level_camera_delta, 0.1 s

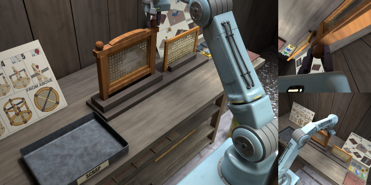R 47 469 1042, 0 100 -1, -96 -1 -27, 29. Base. Camera 779, 0 63 78, 100 0 0

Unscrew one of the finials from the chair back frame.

R504499495500445501471 B500500500
